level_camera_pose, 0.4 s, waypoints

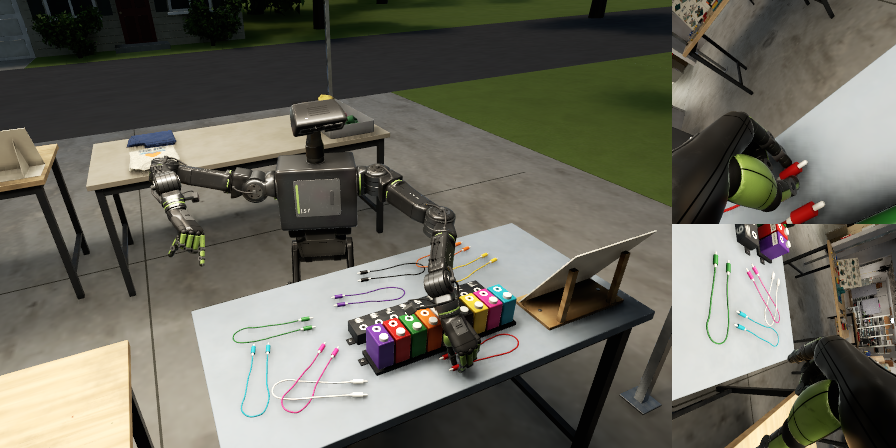R -453 693 1075, -22 87 -43, 89 0 -46, 72, tips 15 -12 123, 15 106 124, 6 43 74, -10 40 66, -21 39 60. L 285 920 862, 8 100 3, -41 0 91, 2, tips 15 -35 124, 16 -61 126, 6 -44 74, -10 -40 66, -21 -39 60. Base. Camera 935, -2 49 87, 100 4 0
R387673519478587457589500454072t500500500i500500500m500500500r500500500l500500500 L571730465508600503459500591002t500500500i500500500m500500500r500500500l500500500 B500500500

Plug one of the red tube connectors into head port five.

L571730465508600503459500591000t501487495i502514495m500500497r500500497l500500497
